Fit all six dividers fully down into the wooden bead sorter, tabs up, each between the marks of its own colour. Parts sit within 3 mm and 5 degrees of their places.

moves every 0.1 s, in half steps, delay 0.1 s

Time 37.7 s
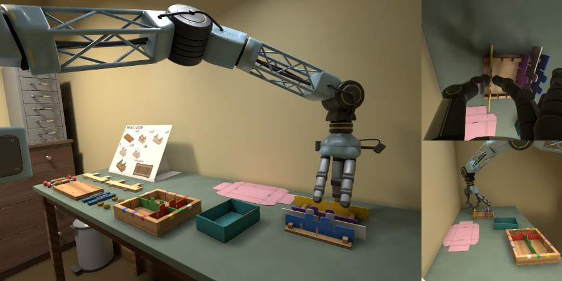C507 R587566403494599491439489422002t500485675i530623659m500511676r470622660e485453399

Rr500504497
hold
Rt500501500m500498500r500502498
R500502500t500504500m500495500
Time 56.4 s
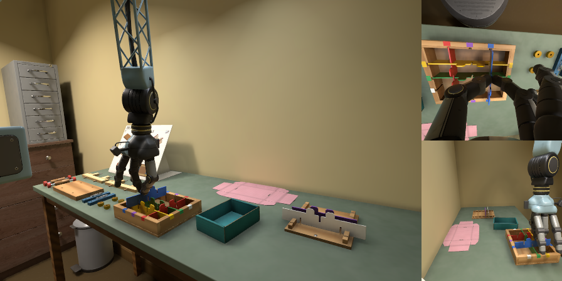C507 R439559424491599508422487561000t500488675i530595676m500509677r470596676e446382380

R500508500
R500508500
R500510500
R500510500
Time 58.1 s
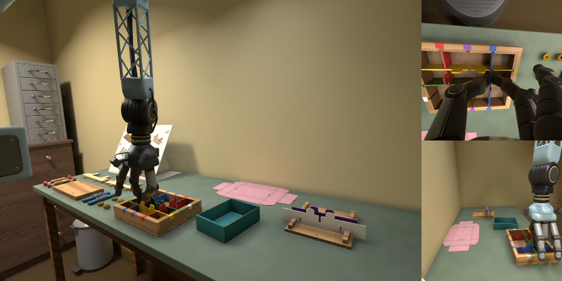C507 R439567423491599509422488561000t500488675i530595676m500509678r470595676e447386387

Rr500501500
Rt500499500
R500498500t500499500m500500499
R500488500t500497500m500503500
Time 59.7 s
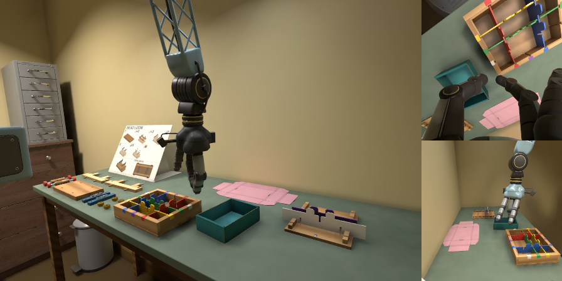C507 R486554409497599511472488595016t500479676i530623659m500519678r470625657e460381360

R612500467500542500500
R612500466498542499500i500502498
R612500467499542497500
R611500469499542497500
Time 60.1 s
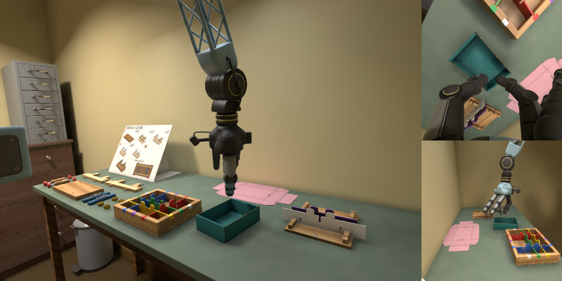C507 R514554402501599511507489599016t500479676i530625656m500519678r470625657e469386354

R611500465498542499500
R612500466500542500500
R611502469501542498500e529532508
R607504468499540497500
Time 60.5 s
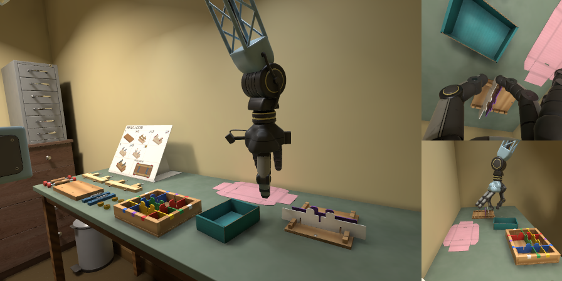C507 R536554395503599510535489593016t500479676i530625657m500519678r470625657e474391353

R597506473499536497500
R582510476499530497500
R563514481501524498500
R537518491501514498500
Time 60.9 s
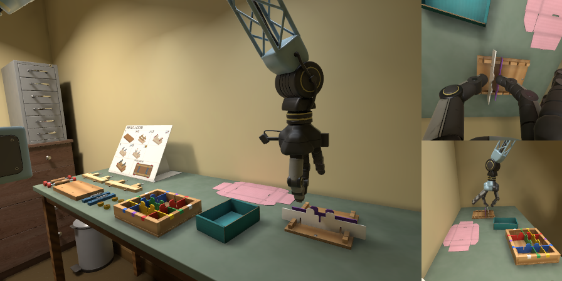C507 R556556389506599508558490581016t500479676i530625657m500519678r470625657e481399356

R516518495
R503512499
hold
R497500501500500500500
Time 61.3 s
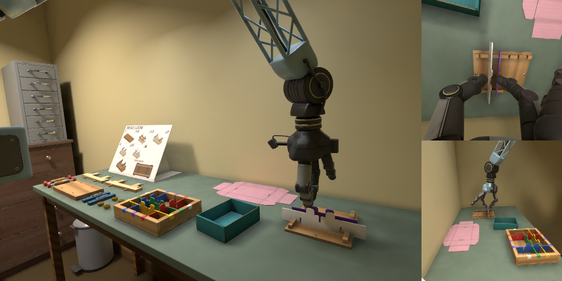C507 R560559388506599508561489579016t500479676i530625657m500519678r470625657e484403356

hold
hold
R500498500
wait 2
R500510500t500501500m500499500
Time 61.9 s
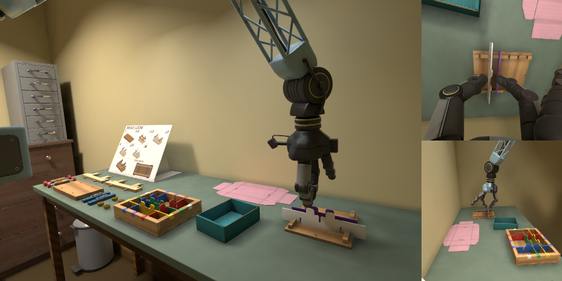C507 R560559388506599508561490579016t500479676i530625657m500519678r470625657e484403356

R501518503
R501522503t500504499i500498502m500494498r500499501
R500520500t500501500i500499500m500499500r500500499
R497512497
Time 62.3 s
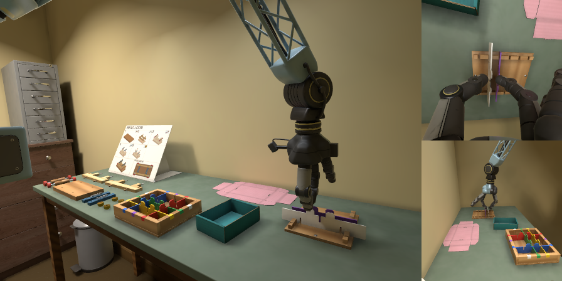C507 R560562389506599508561490579013t500481676i530625657m500517678r470624657e485405357

R496506494t500504499i500498502m500494498r500499500
R497506497t500500501i500502499m500500501r500503497
R500508500t500501500i500501500m500499500
R503510503t500506498i500498502m500492497r500503497
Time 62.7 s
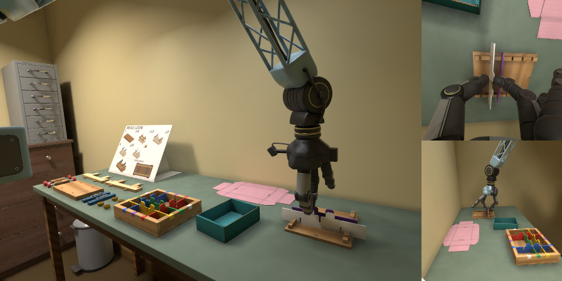C507 R559564388506599508561490579007t500483675i530624658m500513677r470619662e486406356

R503508505t500501500i500500499m500499500r500505495
R501506503t500505498i500498501m500494498r500503497
Rt500498501i500502498m500505502r500503497
Ri500503497m500504502
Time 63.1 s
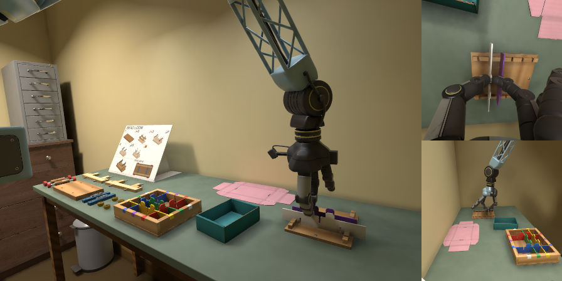C507 R560566389506599508561490579002t500485675i530621660m500511676r470618662e487408357

Ri500503497m500505502r500503497
Ri500505496m500502501
Rt500502500m500497500r500509493
R500502500t500504500m500495500
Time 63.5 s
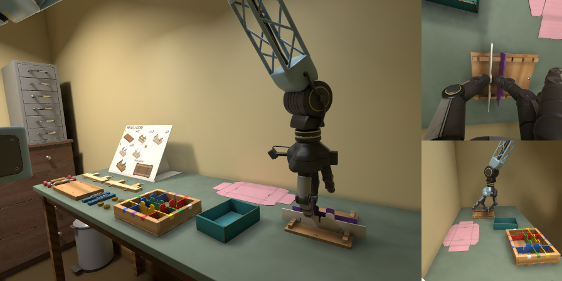C507 R560566389506599508561490579007t500484675i530619662m500514678r470616665e487408357

Ri500503497
Rt500504500i500502498m500495500
Rt500499500m500499499
Rt500504498i500501499m500491496r500499500
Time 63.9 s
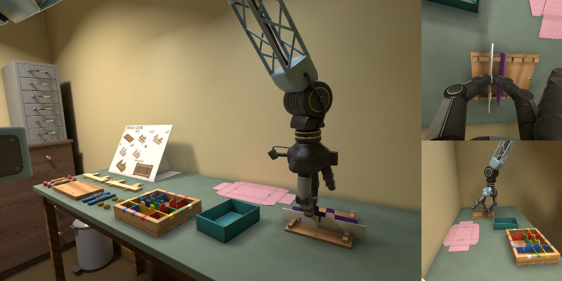C507 R560566389506599508561490579000t500487676i530622660m500511678r470623659e487408357

Rt500510496i500497502m500484492r500496503
Rt500513494i500494505m500480490r500492506
R498494499t500513494i500493506r500493505
R498482499t500513494i500495504r500496503
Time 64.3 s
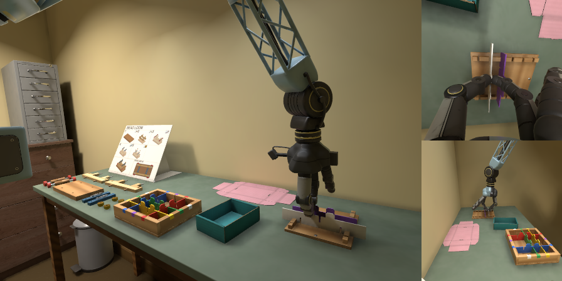C507 R560567389506599508561490579000t500488675i530616665m500509677r470615665e487408357

R500462500i500495503m500480491r500499501
R500438500i500496503r500501500
R480426508
R445432520
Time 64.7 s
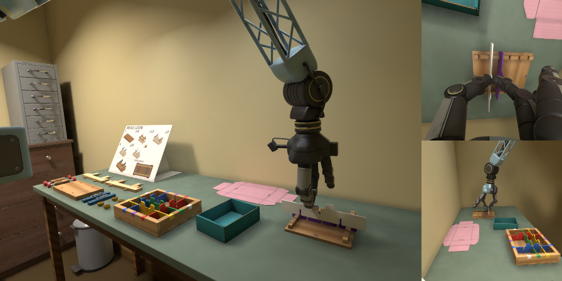C507 R560559389506599509561489579000t500488675i530607671m500508677r470608670e484403356

R413452534i500501499r500497501
R393474543r500496502
R384490546499502502500r500495503
R382498545501502503500r500493504
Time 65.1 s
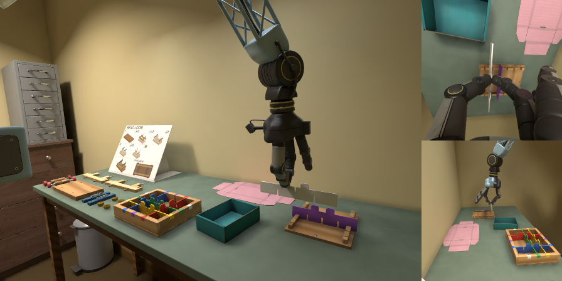C507 R543548395507599509561489579000t500488675i530606672m500508677r470605671e471390359

R382500545
R382500545
R383498548
R383498548501500503500
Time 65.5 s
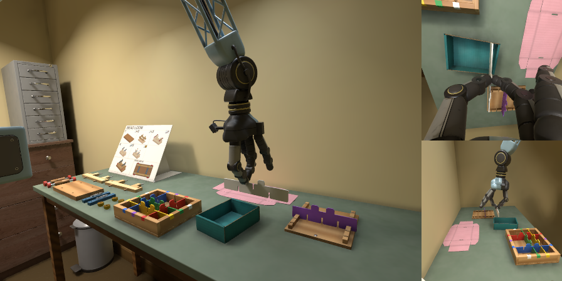C507 R517548405506599509562489578000t500488675i530604673m500508677r470599675e458382365

R382500545
R382500545501500503500
R382500545
R384500546
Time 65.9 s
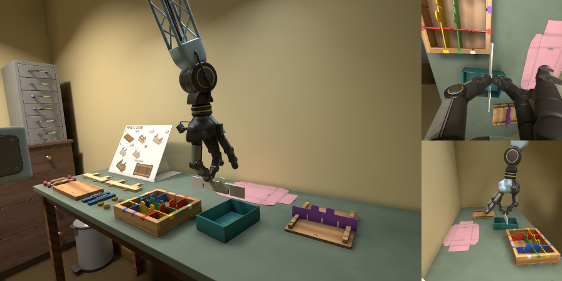C507 R488548416505599510562489578000t500488675i530604673m500508677r470599675e442376374

R386502545501500503500
R391504542
R404506536
R422510531
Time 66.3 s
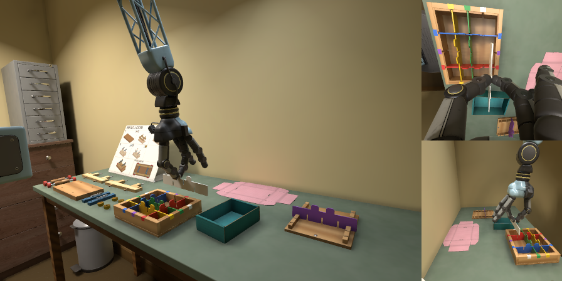C507 R466548424505599511562489577000t500488675i530604673m500508677r470599675e432374380

R447516520
R478520510
R496518501
hold
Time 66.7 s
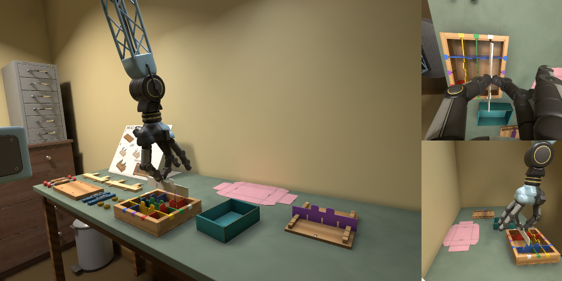C507 R454551429505599510562489578000t500488675i530604673m500508677r470599675e426375386

hold
hold
hold
hold
hold
